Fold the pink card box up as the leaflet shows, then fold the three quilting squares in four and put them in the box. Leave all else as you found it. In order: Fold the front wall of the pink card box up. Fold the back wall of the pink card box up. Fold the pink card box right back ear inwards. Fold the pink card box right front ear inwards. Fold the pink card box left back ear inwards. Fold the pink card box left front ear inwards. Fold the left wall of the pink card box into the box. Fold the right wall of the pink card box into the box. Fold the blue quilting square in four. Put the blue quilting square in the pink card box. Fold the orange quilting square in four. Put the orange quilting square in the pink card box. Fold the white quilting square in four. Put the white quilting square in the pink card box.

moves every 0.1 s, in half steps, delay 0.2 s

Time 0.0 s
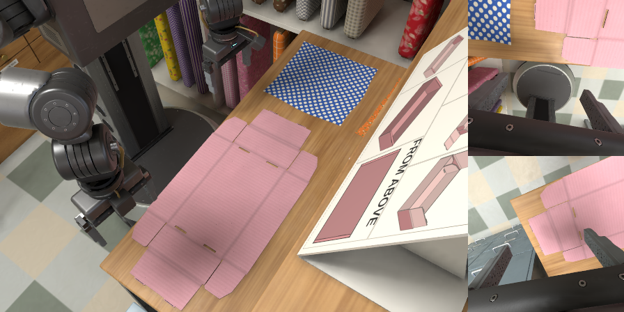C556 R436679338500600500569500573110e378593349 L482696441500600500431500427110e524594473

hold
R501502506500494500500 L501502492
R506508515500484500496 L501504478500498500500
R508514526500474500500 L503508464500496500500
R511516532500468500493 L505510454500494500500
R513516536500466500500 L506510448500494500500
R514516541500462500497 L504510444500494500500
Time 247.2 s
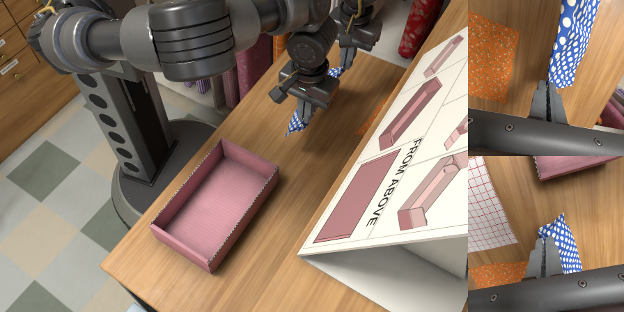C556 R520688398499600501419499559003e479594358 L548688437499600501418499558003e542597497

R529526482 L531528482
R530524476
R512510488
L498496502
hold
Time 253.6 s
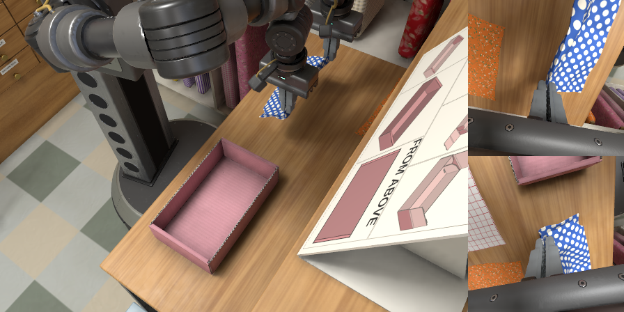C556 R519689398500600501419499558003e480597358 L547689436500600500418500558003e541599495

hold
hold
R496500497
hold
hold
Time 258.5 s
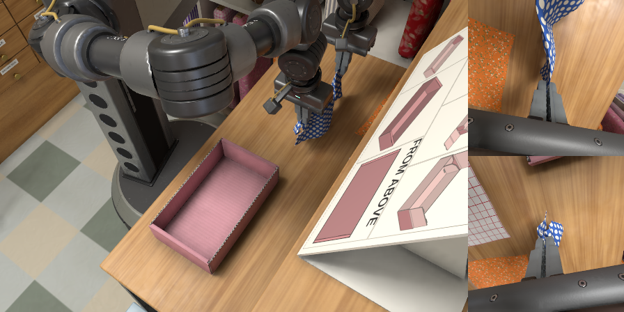C556 R525691402510598515419500558003e477603350 L549691435496600494419500558003e544602498

R515500522523500483500 L497500495491500507500
R512500516520500487500e478524468 L497500495491500507500
R510498514516500488500 L497500495493500505500
R505498509511500494500
hold
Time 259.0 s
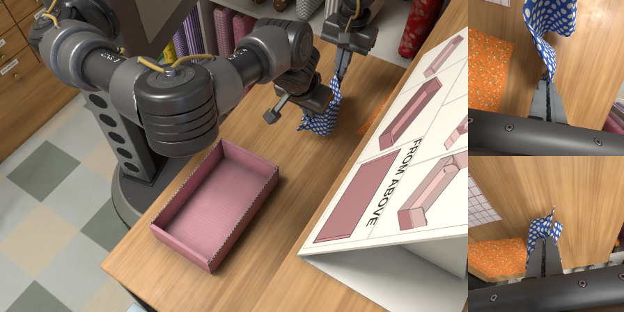C556 R528691407523592532419500558003e472609342 L548692434490599486419500558003e547604503

hold
hold
hold
hold
R500500502
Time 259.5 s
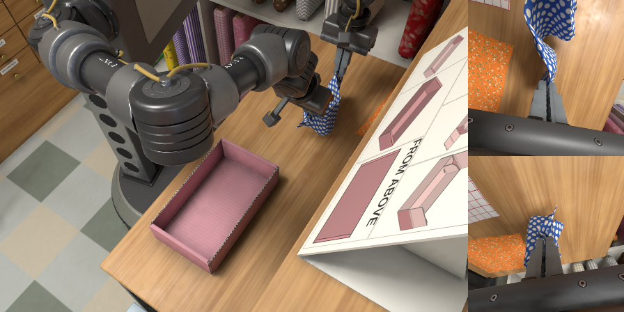C556 R528691407524591533419500558003e471610341 L548692434490599486419500558003e547604503

R497496504
R495494505
hold
R498498502 L500500502
hold
hold
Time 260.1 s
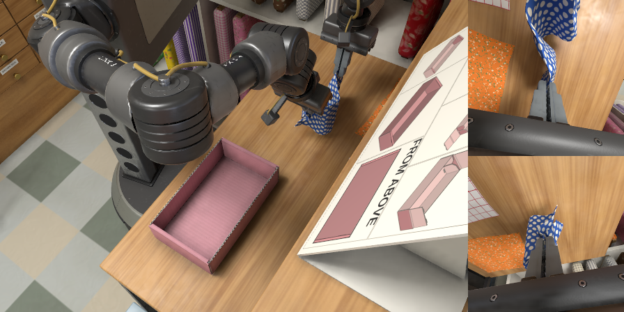C556 R527690407524591533419500558003e471610341 L548692434490599486419500558003e547604503

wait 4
R491502505503498509500 L495500507504500503500
R482502509506498517500 L488500512507500507500
R476502513510496526500 L482500515511500510500
R472500514512496528500 L477500517513500510500
R467502515513496532500 L473500518514502512500
R465502515513496534500 L473500520516502513500
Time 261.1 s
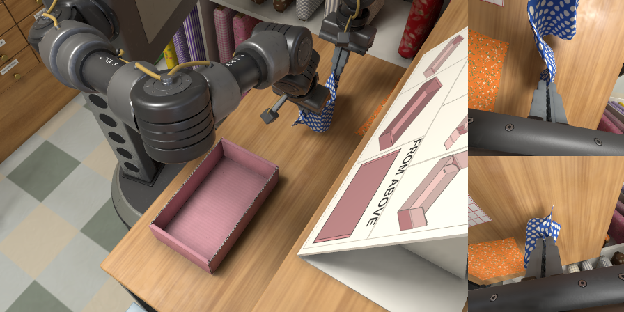C556 R523691410510592539419485556003e472611341 L545692437485599492419493558003e546604502

R463500517515496537500 L472500522516502513500
R463500517515496537500 L472500524516502513500
R463500517515496537500e518510515 L470500524516502515500
R463500517515496537500 L470500522518500515500
R465498515515496537500 L473500520516500513500
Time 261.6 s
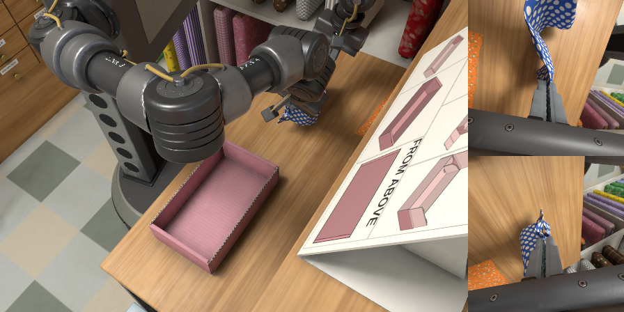C556 R515691413483585549426456550003e475614344 L538692442475597505421477557003e545604498

R468498513515496535500 L475500520516502513500
R472498512514496530500 L475500518514502512500e489490482
R474498512512498528500 L477500517513500510500e489488482
R476498511509498524500 L482498513511500508500e490488486
R480498509507498519500 L486498512507500507500e492492489
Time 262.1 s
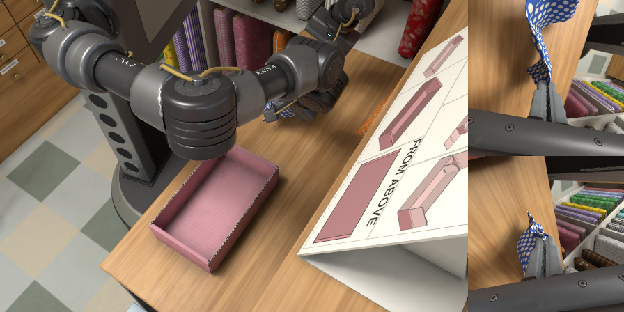C556 R507691417460571557440432542003e480618347 L532692447465592517425462554003e543603493

R489500506504498511500 L493498507505500505500
hold
hold
hold
hold
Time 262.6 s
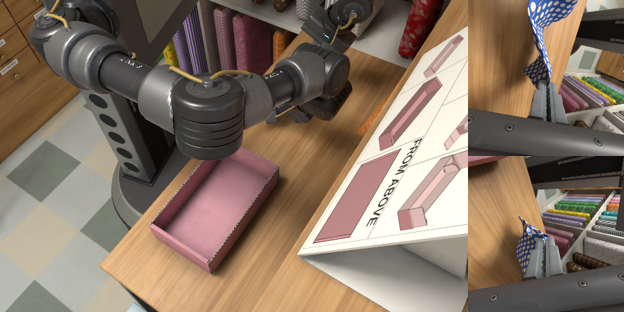C556 R505690418453566559446426539003e481620348 L530691448463590520426458552003e541602491

hold
L498500502
R498500498 L493498503
L491496503
hold
